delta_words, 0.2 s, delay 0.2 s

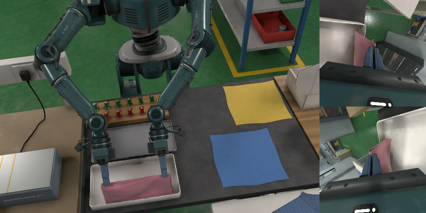R -259 986 607, 10 67 -74, -8 74 67, 3. L -56 984 630, 9 67 -74, 7 -75 -66, 3. Base. Camera 1097, -5 72 70, 100 7 0

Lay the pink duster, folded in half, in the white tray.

R left 4 down 14 away 22 tipaway 3 close 3 L left 3 down 14 away 22 tipaway 3 tipleft 1 close 3 B500500500
